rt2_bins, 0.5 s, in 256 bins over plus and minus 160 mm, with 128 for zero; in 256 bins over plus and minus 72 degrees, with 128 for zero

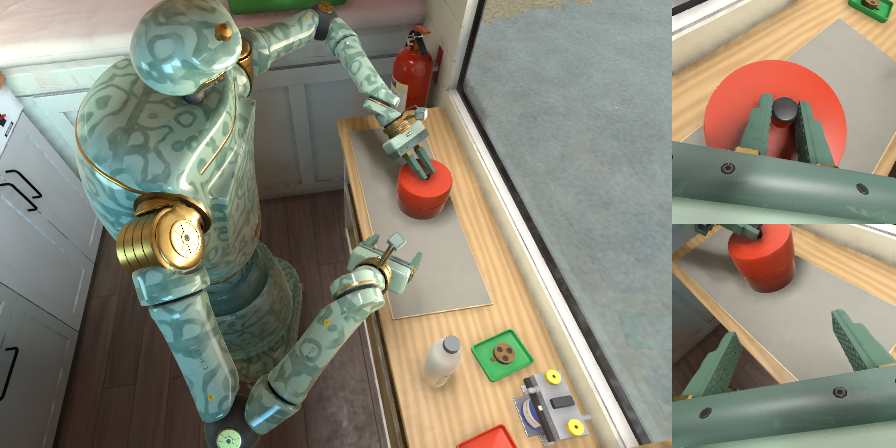R 492 -117 186, 36 77 -53, 90 -43 0, 86. L 579 156 126, 59 -55 -59, -69 -73 0, 22. Base. Camera 419 -558 901, -6 57 -82, 100 7 -3

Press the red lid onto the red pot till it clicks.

0 128 128 128 128 128 128 55 128 128 122 128 128 128 253 128 128 128
